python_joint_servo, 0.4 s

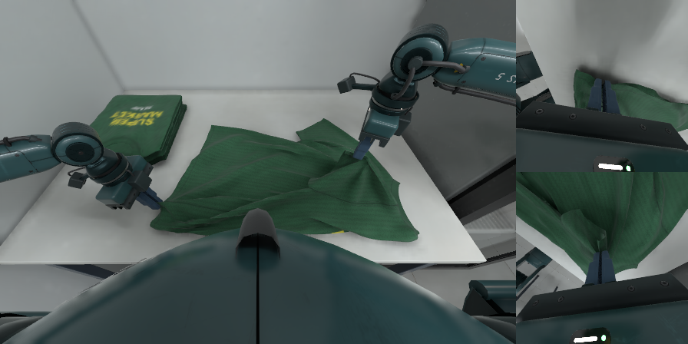R joints 100 57 -96 114 -84 90 -5, 415 -237 955, 0 0 -100, 88 -47 0, 3. L joints 77 75 -93 125 87 -69 -48, 343 261 845, -1 -22 -97, 99 -12 1, 4. Torso joints 358. Base. Head 0 52. Camera 104 0 1279, 61 0 -79, 0 -100 0
right.servo_j([1.741, 0.988, -1.679, 1.987, -1.474, 1.566, -0.088])
right.gripper.move(0.003)
left.servo_j([1.342, 1.312, -1.629, 2.181, 1.521, -1.211, -0.841])
left.gripper.move(0.004)
torso.move(0.358)
base.move(0.000, 0.000, 0.000)
head.move(-0.001, 0.908)

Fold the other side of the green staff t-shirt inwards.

right.gripper.move(0.000)
left.servo_j([1.259, 1.377, -1.631, 2.092, 1.696, -1.042, -1.066])
left.gripper.move(0.006)
head.move(-0.001, 0.907)
